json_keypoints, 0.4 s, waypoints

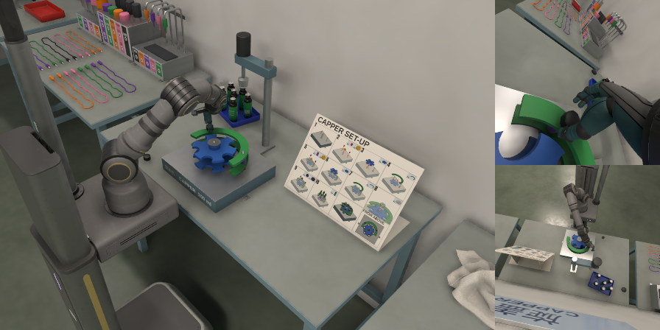R 512 157 147, -1 0 -100, 50 86 -1, 51, tips 15 6 105, 20 70 105, 5 70 105. Base. Camera -339 -947 1082, 54 56 -63, 73 -69 1
{"arm": {"points": [513.2, 157.5, 266.6, 494.5, 126.3, 146.9, 530.5, 187.8, 146.4], "thumb": [14.5, 6.3, 104.6], "index": [19.8, 69.9, 105.4], "middle": [5.2, 70.2, 104.9]}, "base": [0.0, 0.0, 0.000]}

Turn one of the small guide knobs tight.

{"arm": {"points": [509.6, 151.6, 268.8, 495.0, 127.4, 149.0, 523.0, 175.1, 148.7], "thumb": [13.0, 12.0, 104.7], "index": [20.1, 66.1, 105.4], "middle": [5.2, 66.4, 105.2]}}
